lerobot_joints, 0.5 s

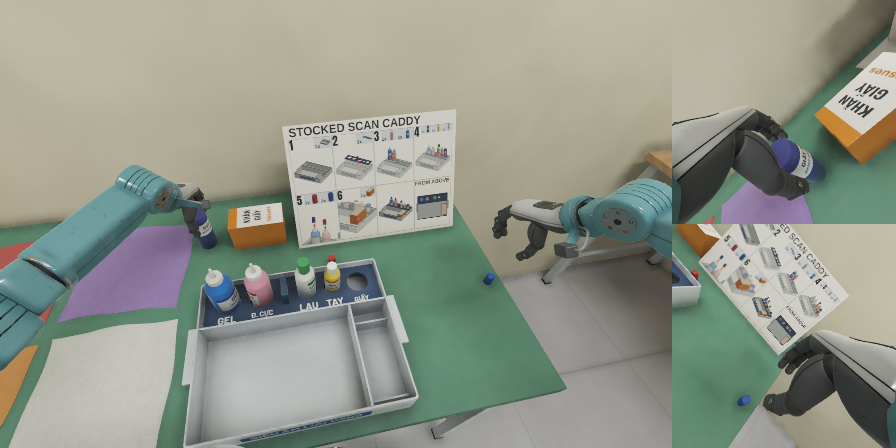R joints 52 67 -66 97 65 -42 13, 499 -354 148, 0 0 -100, 94 34 0, 45, tips 15 17 124, 21 77 126, 4 77 125. L joints 48 33 -46 64 31 -54 35, 616 332 89, 0 1 -100, -99 -17 0, 66, tips 15 -6 124, 21 -88 125, 4 -88 125. Torso joints 412. Base. Head 0 49. Camera 115 0 646, 66 0 -75, 0 -100 0
{"right_j1.pos": 52.2, "right_j2.pos": 67.3, "right_j3.pos": -65.6, "right_j4.pos": 97.5, "right_j5.pos": 65.1, "right_j6.pos": -41.5, "right_j7.pos": 12.6, "right_grip.pos": 46, "right_thumb_x.pos": 15.0, "right_thumb_y.pos": 17.4, "right_thumb_z.pos": 124.3, "right_index_x.pos": 21.0, "right_index_y.pos": 76.8, "right_index_z.pos": 125.7, "right_middle_x.pos": 4.4, "right_middle_y.pos": 77.2, "right_middle_z.pos": 124.8, "left_j1.pos": 48.2, "left_j2.pos": 33.5, "left_j3.pos": -46.0, "left_j4.pos": 64.4, "left_j5.pos": 30.9, "left_j6.pos": -54.3, "left_j7.pos": 34.6, "left_grip.pos": 69, "left_thumb_x.pos": 15.3, "left_thumb_y.pos": -6.3, "left_thumb_z.pos": 124.3, "left_index_x.pos": 21.2, "left_index_y.pos": -87.5, "left_index_z.pos": 125.4, "left_middle_x.pos": 3.8, "left_middle_y.pos": -88.0, "left_middle_z.pos": 125.0, "t1.pos": 412.3, "forward.pos": 0.0, "left.pos": 0.0, "turn_left.pos": 0.0, "pan.pos": 0.0, "tilt.pos": 48.8}

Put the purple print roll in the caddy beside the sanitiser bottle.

{"right_j1.pos": 50.7, "right_j2.pos": 67.5, "right_j3.pos": -63.9, "right_j4.pos": 96.9, "right_j5.pos": 65.7, "right_j6.pos": -41.4, "right_j7.pos": 11.1, "right_grip.pos": 47, "right_thumb_x.pos": 15.1, "right_thumb_y.pos": 16.9, "right_thumb_z.pos": 124.3, "right_index_x.pos": 21.0, "right_index_y.pos": 76.7, "right_index_z.pos": 125.8, "right_middle_x.pos": 4.4, "right_middle_y.pos": 77.1, "right_middle_z.pos": 124.8, "left_j1.pos": 48.4, "left_j2.pos": 34.0, "left_j3.pos": -45.7, "left_j4.pos": 65.6, "left_j5.pos": 31.1, "left_j6.pos": -55.4, "left_j7.pos": 34.8, "left_grip.pos": 70, "left_thumb_x.pos": 15.3, "left_thumb_y.pos": -6.0, "left_thumb_z.pos": 124.3, "left_index_x.pos": 21.1, "left_index_y.pos": -87.0, "left_index_z.pos": 125.3, "left_middle_x.pos": 3.9, "left_middle_y.pos": -88.2, "left_middle_z.pos": 125.1, "t1.pos": 407.4, "forward.pos": 0.0, "left.pos": 0.0, "turn_left.pos": 0.0, "pan.pos": -0.2, "tilt.pos": 48.7}
